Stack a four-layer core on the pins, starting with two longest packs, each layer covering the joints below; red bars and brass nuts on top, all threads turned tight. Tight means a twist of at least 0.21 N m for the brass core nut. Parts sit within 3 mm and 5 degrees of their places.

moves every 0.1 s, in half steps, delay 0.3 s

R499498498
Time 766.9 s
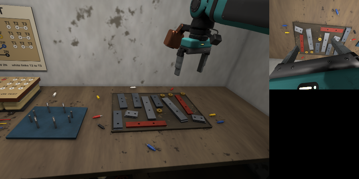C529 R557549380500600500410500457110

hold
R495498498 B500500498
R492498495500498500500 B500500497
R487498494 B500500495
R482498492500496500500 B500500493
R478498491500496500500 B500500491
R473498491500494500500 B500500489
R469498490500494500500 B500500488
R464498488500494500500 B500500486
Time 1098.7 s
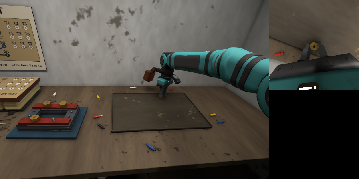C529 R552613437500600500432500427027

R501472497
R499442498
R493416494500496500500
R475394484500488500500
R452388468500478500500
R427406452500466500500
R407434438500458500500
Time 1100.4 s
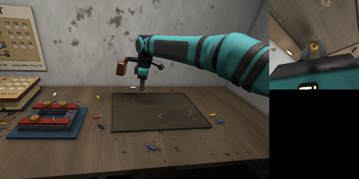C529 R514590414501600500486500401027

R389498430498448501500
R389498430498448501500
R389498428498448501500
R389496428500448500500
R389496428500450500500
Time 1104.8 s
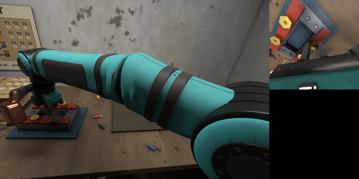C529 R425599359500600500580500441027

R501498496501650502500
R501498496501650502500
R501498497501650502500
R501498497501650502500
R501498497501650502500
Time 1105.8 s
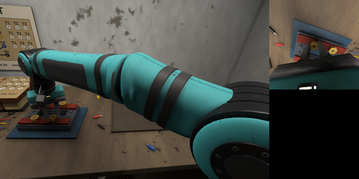C529 R425599359500600499413500451027

R501498497500650500500
R501498497500650500500
R501498497500650500500
R501498497500650500500
R501498497500650500500
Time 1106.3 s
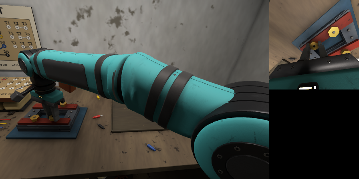C529 R425599359500600499411500547027

R501498497500648500500
R501498497500640500500
R501498497500604500500
hold
hold
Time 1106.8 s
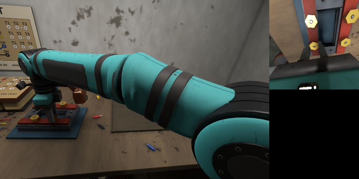C529 R425599359500600500492500600027

hold
hold
hold
R501498497502500499513
hold
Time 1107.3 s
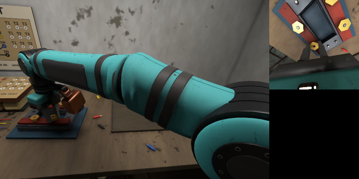C529 R425599359500600500537500593027

R501498497
hold
R501496497500476500500
R501496497500434500500
R501496497500392500500
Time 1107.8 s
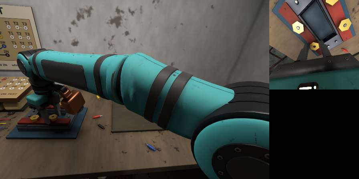C529 R425599359500600501537499593040

R501496497500366500500
R501496497500354500500
R501496497500352500500
R501498497500350500500
R501496497500350500500
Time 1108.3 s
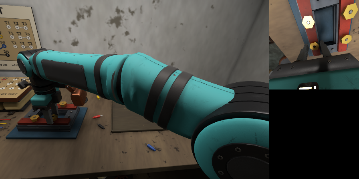C529 R425599359500600500484500599040

R503496497500350500500
R504496499500350500500
R504496499500352500500
R502496499500352500500
R501496497500352500500
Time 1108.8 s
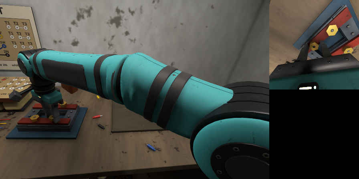C529 R425599358500600499408500539040

R501496497500350500500
R501496497500350500500
R501496497500350500500
R501496497500350500500
R502498499500350500500
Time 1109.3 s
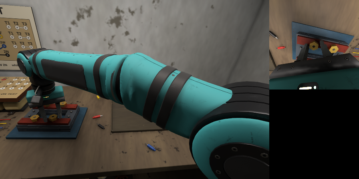C529 R425599358501600499418500443040

R504496499500350500500
R502496499498352501500
R502496499500352500500
R501496497499352498500
R501496497499350498500
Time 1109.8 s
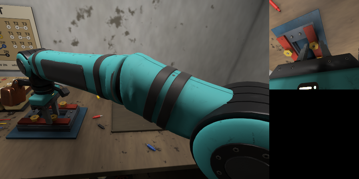C529 R425599359501600500504500400040

R501496497499350498500
R502496499500350500500
R502496499500350500500
R501496497500374500500
R501496497499418498500
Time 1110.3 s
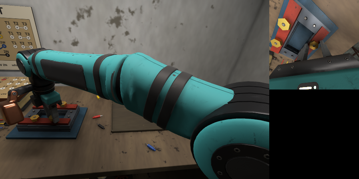C529 R425599358501600500587500450040

R501498497499460498500
hold
hold
hold
R501496497500500500460
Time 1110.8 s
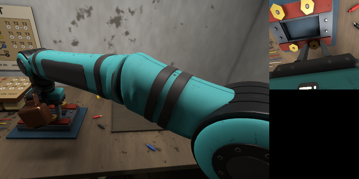C529 R425599359500600500599500514040

hold
hold
hold
R501496497501524502500
R501496497501568502500
